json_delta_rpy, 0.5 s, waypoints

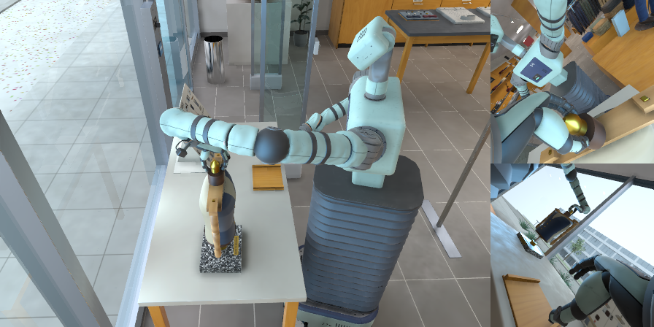R 313 -216 120, 41 49 -77, 49 59 64, 64, tips 13 1 105, 20 78 105, 5 78 105. L 468 317 421, -1 1 -100, 87 49 0, 36, tips 12 -15 104, 20 -64 105, 6 -64 105. Base. Camera 150 1110 1142, 21 -74 -64, -97 -26 -1

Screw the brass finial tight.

{"right": {"position": {"x": -0.2, "y": 0.0, "z": -0.2}, "rotation": {"roll": 0.0, "pitch": -0.1, "yaw": 0.0}, "thumb": {"thumb_x": 0.0, "thumb_y": -0.2, "thumb_z": 0.0}, "index": {"index_x": 0.0, "index_y": 0.2, "index_z": 0.0}, "middle": {"middle_x": -0.1, "middle_y": 0.6, "middle_z": 0.0}}, "left": {"position": {"x": -0.7, "y": -0.1, "z": -0.5}, "rotation": {"roll": -0.1, "pitch": -0.6, "yaw": 59.7}, "thumb": {"thumb_x": -0.3, "thumb_y": 0.3, "thumb_z": 0.0}, "index": {"index_x": 0.0, "index_y": 0.2, "index_z": -0.4}, "middle": {"middle_x": 0.0, "middle_y": -0.1, "middle_z": 0.0}}, "base": {"forward": 0.0, "left": 0.0, "turn_left": -0.1}}
